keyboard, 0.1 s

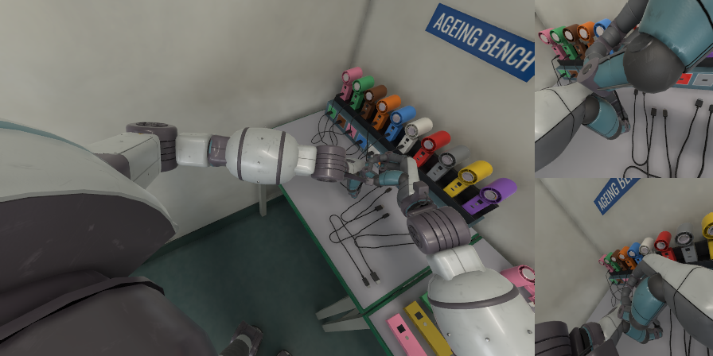R 287 522 412, -61 42 67, 74 0 68, 0, tips 24 47 133, 28 62 135, 9 56 79. L 294 663 402, 29 93 -21, -52 -3 -86, 0, tips 21 -48 153, 24 -71 154, 9 -54 90. Base. Camera 743, 0 82 57, 100 0 0

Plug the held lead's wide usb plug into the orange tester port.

R> d2 w2 thumb -1 -6 3 index -2 7 3 middle 0 0 3 L> middle 0 0 -1
